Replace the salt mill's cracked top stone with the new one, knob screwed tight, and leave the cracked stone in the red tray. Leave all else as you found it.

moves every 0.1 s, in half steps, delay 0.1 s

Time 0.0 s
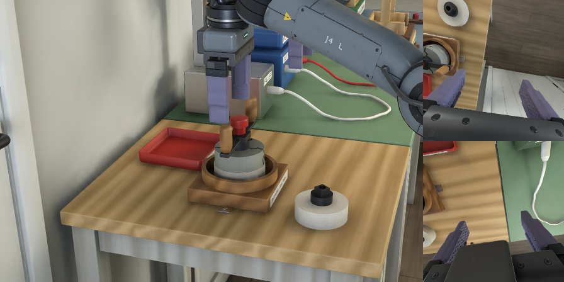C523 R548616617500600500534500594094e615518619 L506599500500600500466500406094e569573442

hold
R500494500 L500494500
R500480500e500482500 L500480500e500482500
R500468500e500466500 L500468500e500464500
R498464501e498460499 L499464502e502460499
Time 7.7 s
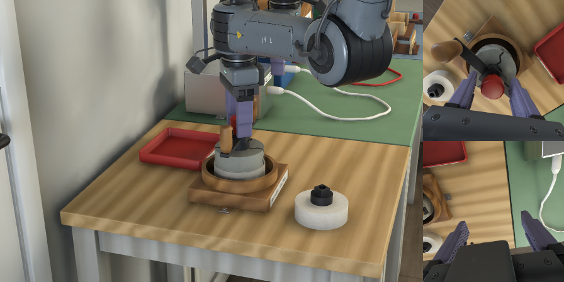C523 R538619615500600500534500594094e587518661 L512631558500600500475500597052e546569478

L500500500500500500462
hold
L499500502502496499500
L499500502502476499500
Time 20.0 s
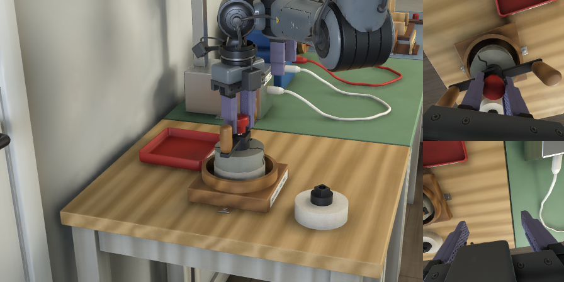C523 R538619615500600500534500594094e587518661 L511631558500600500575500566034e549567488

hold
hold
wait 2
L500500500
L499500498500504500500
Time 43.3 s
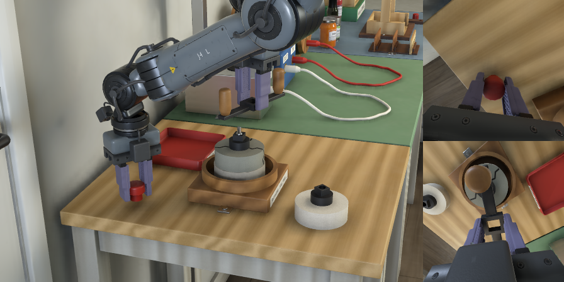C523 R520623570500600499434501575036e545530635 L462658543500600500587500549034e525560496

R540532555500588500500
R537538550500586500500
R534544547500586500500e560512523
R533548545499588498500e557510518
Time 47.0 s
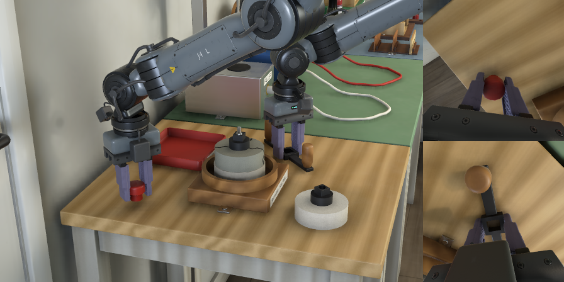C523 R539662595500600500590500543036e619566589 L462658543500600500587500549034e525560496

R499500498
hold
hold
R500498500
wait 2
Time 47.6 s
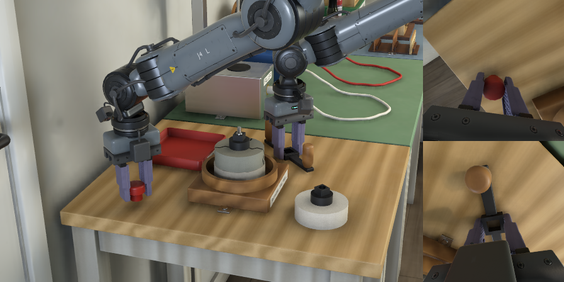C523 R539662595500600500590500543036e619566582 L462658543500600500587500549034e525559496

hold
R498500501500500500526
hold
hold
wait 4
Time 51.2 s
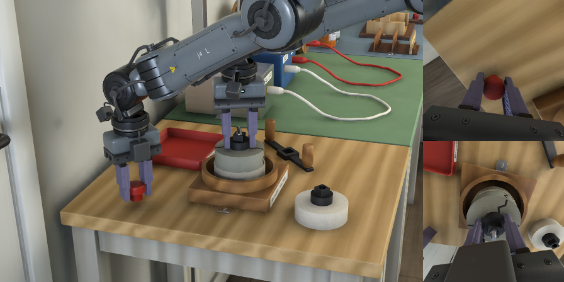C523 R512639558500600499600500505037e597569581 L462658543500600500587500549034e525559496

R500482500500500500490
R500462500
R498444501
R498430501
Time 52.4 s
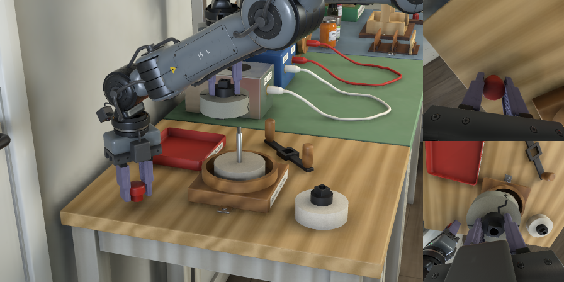C523 R503616570500600499600500505037e593569585 L462658543500600500587500549034e525559496

R441528589502500501500e451496497
R443536586
R446548581
R447558577
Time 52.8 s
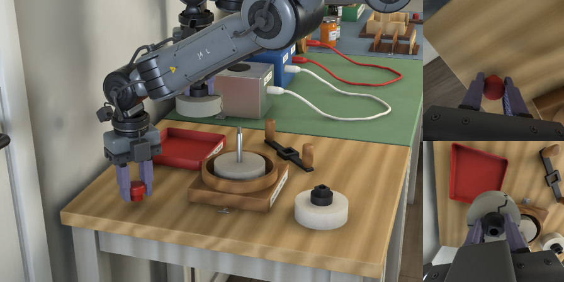C523 R491624590500600500600500505037e582569584 L462658543500600500587500549034e525559496

R457570564
R468576548
R482566526500500500500
R491548511
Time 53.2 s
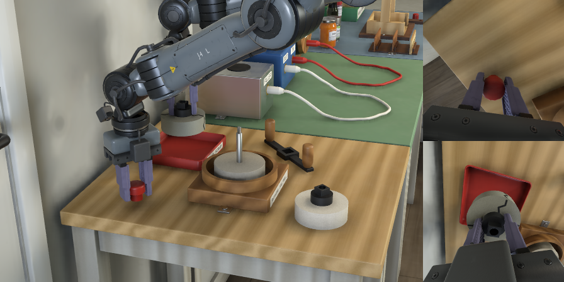C523 R482641602500600500600500505037e570566586 L462658543500600500587500549034e525559496

R497524503
R501506502
hold
hold
hold
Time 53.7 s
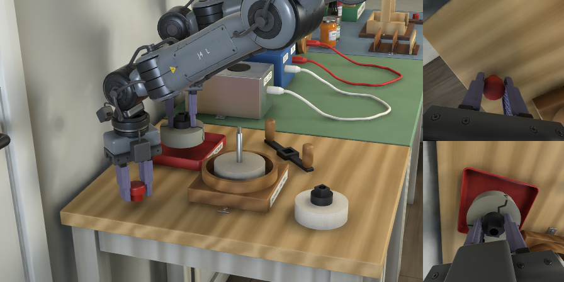C523 R482646603500600500600500505037e567565587 L462658543500600500587500549034e525559496

hold
hold
R496496501
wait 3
R498508501
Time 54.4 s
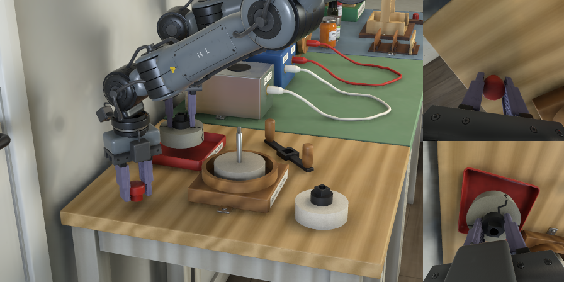C523 R482646603500600500600500505037e567565587 L462658543500600500587500549034e525559496

R498522501
R498524501
R498520501
R500514500
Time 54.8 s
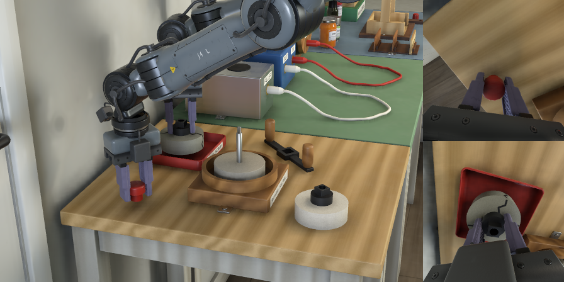C523 R482651603500600500600500505037e565564587 L462658543500600500587500549034e525559496

R498508501
hold
hold
hold
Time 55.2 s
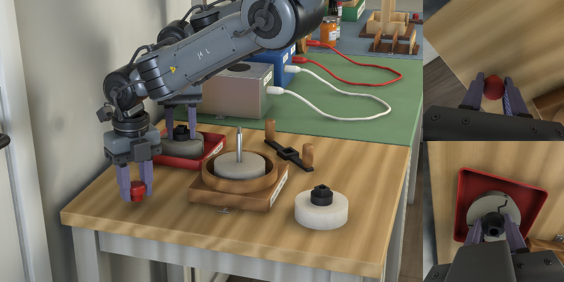C523 R481653603500600500600500505037e563563587 L462658543500600500587500549034e525559496

R500496500500500500500
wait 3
R498500501500500500525
hold
hold
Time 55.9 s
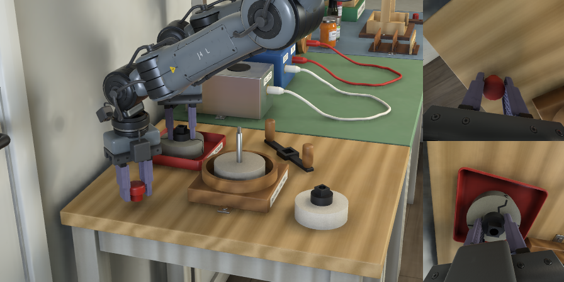C523 R481653603500600500600500505037e563563587 L462658543500600500587500549034e525559496

hold
hold
hold
R502500499
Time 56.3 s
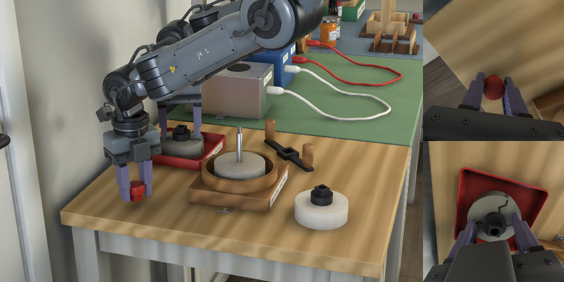C523 R481653603500600500600500505062e563563587 L462658543500600500587500549034e525559496

R502486499
R502470499
R505450496500498500500
R510432491500494500500
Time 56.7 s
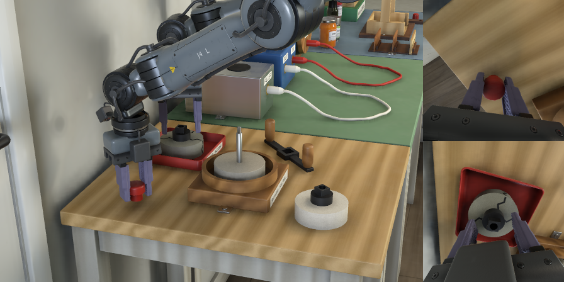C523 R482648602500600500600500505062e565564587 L462658543500600500587500549034e525559496

R524424473500490500500
R541422453500486500500
R559432436500482500500
R570444423500478500500
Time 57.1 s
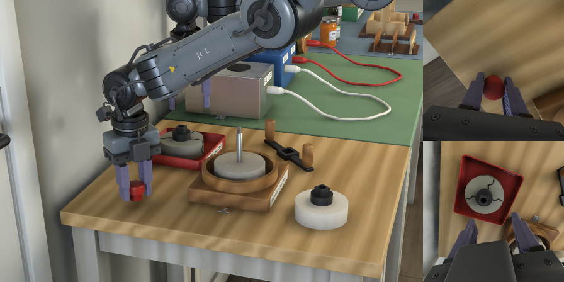C523 R488631595499600500599501514062e576567584 L462658543500600500587500549034e525559496

R576458415499476498500
R579472412499476498500
R581484409499474498500
R583492409499474498500
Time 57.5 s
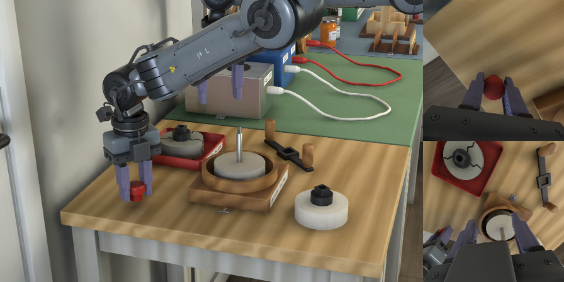C523 R505623576499600500595501531062e594569583 L462658543500600500587500549034e525559496

R582498407500474500500
R583504409500474500500
R583512409499474498500
R581520409499476498500
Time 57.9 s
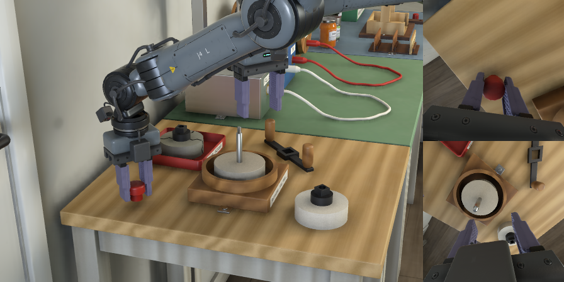C523 R524623556499600500587500550062e607568588 L462658543500600500587500549034e525559496

R577528410500478500500
R576536415498480501500
R567546426498482499500
R553554438499486498500
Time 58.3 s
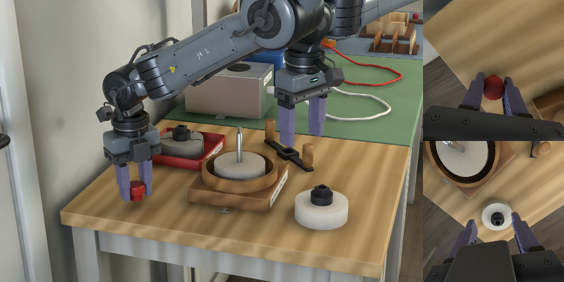C523 R541630537500600500577500563062e609567596 L462658544500600500587500549034e525559496

R533552460500492500500
R514542484498496501500
R505526496
R501510498
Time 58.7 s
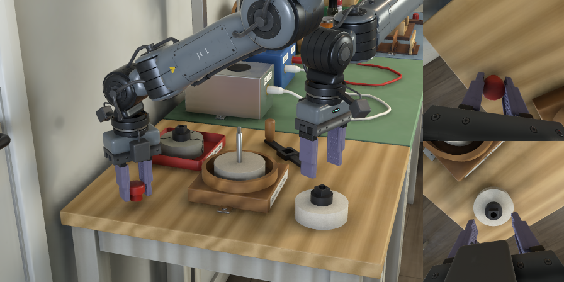C523 R547640529500600500574500568062e606567596 L462658543500600500587500549034e525559496

R498502499500500500500
R498500501
R501500502500498500500
R500512500500486500500
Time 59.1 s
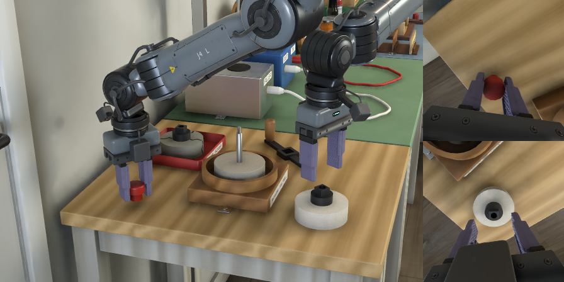C523 R547641529500600500573500568062e606568595 L462658543500600500587500549034e525559496

R499528498500472500500
R499542498500470500500e484502500
R500550500500476500500 L500500500
R498546501500488500500
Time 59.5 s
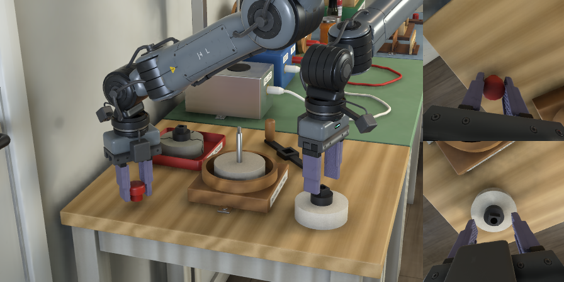C523 R547648529500600500560500580062e605568595 L462658543500600500587500549034e525559496

R499534498
R500518500
hold
hold
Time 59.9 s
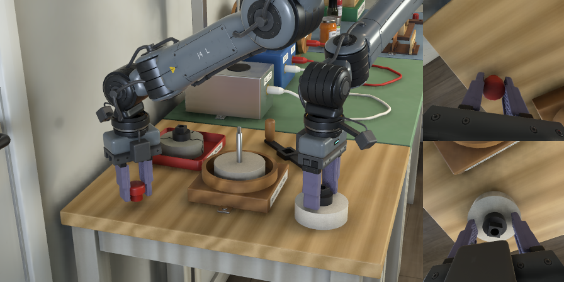C523 R547654529500600500557500582062e602568594 L462658543500600500587500549034e525559496

hold
hold
R500500500
hold
R501500498
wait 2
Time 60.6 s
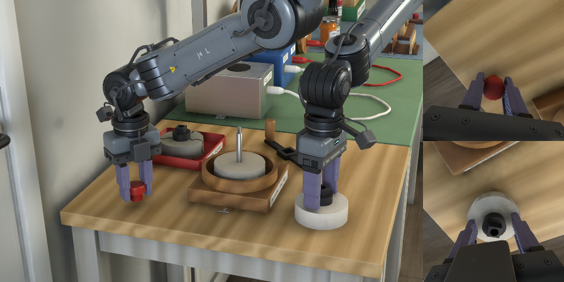C523 R547654529500600500557500582062e602568594 L462658544500600500587500549034e525559496

hold
R500500500500498500460
R500500500500498500460
R500500500500500500460
R500500500500500500460
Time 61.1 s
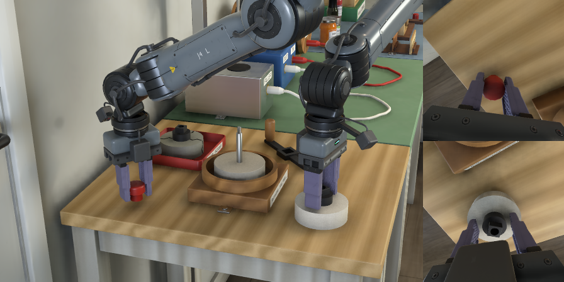C523 R547654529500600500556500583049e602568594 L462658543500600500587500549034e525559496

R500500500500500500460
R500500500500500500490
R500492500500502500490
R500472500500504500490
R496444501500510500500
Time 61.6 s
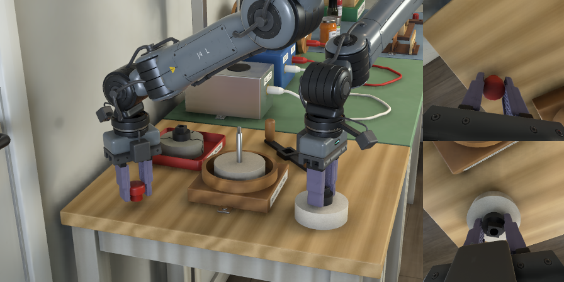C523 R548654529500600500557500582037e602568594 L462658543500600500587500549034e525559496

R489414505500522500500
R479400514498532501500
R466400526498542501500
R454408537500548500500
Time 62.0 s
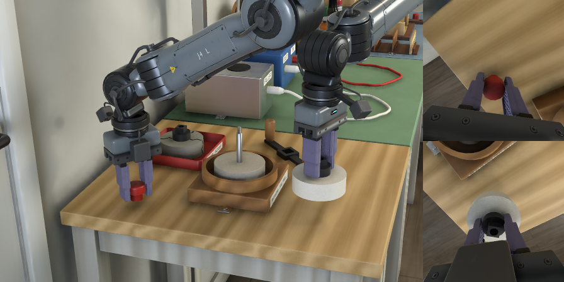C523 R545638531500600500569500572037e607568595 L462658543500600500587500549034e525559496

R438420546501552502500
R428436555501552502500
R421452561500552500500
R418466564500548500500
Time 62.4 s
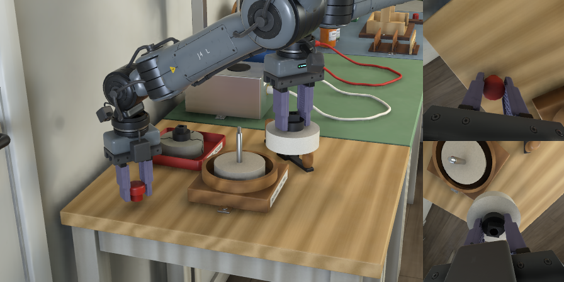C523 R533621541500600500591500541037e607568593 L462658543500600500587500549034e525559496

R416482565500542500500
R425494558501534502500
R447504542501522502500
R470508525500512500500
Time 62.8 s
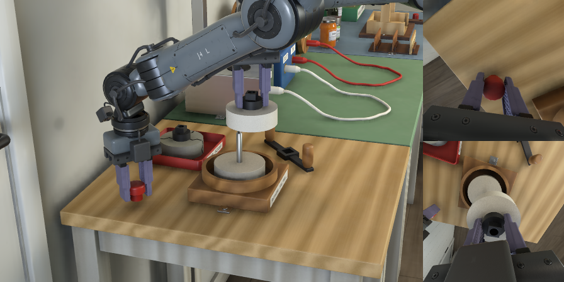C523 R516617554500600500600500509037e599569588 L462658543500600500587500549034e525559496

R486504510
hold
hold
hold
